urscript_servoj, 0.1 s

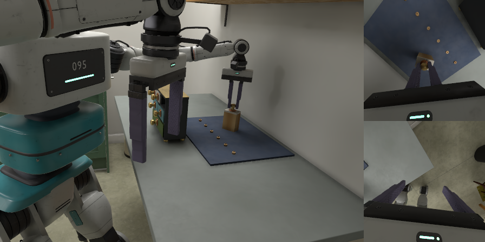R joints 116 27 -92 95 -66 98 -111, 429 -97 261, 0 0 -100, 0 -100 0, 128. L joints 67 77 -51 60 77 -102 79, 403 660 124, 0 0 -100, -99 -15 0, 24. Torso joints 321. Base. Camera 664 -539 497, -36 86 -36, 91 41 6
servoj([2.0249, 0.4785, -1.6005, 1.6583, -1.1520, 1.7096, -1.9372]) # right
rq_move(0) # right
servoj([1.1732, 1.3407, -0.8845, 1.0413, 1.3380, -1.7799, 1.3714]) # left
rq_move(208) # left
set_torso([0.321])
set_base([0.000, 0.000, 0.0000])

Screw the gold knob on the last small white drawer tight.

servoj([2.0247, 0.4756, -1.6007, 1.6548, -1.1519, 1.7106, -1.9377]) # right
servoj([1.1652, 1.3392, -0.8857, 1.0366, 1.3407, -1.7691, 0.8892]) # left
rq_move(230) # left
set_base([0.000, 0.000, 0.0001])
